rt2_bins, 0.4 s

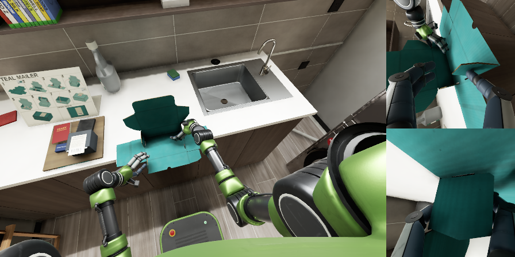R 630 -55 944, 45 65 -61, -88 43 -19, 54, tips 0 -15 147, 12 56 146, -12 56 146. L 451 133 995, 58 -70 -41, -26 32 -91, 58, tips 0 39 145, 12 -36 147, -12 -37 147. Base. Camera 97 -19 1743, 53 -14 -83, -26 -97 0

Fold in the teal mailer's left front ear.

0 128 128 128 128 128 128 175 128 128 128 128 128 128 128 128 128 128 100 106 143 141 129 139 128 128 128 128 128 128 128 128 128 128 128 128
